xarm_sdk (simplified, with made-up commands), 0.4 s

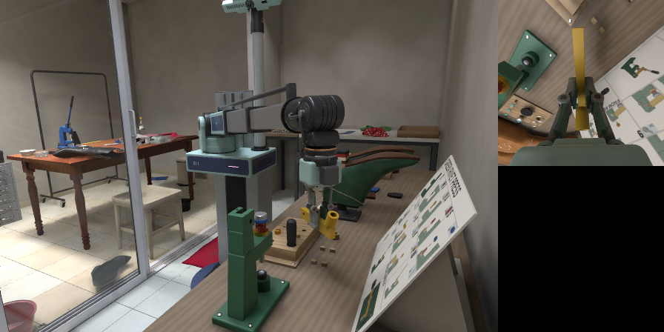R 698 669 152, 0 1 -100, -70 71 0, 12. Base. Camera 1337 843 420, -86 -46 -22, -46 89 -3
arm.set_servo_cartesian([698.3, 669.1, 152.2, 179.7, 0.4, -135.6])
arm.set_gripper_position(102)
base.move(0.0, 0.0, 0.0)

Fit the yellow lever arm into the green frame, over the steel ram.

arm.set_servo_cartesian([708.3, 658.2, 180.8, 179.8, 0.5, -115.6])
arm.set_gripper_position(4)
base.move(-0.2, 0.0, 0.0)
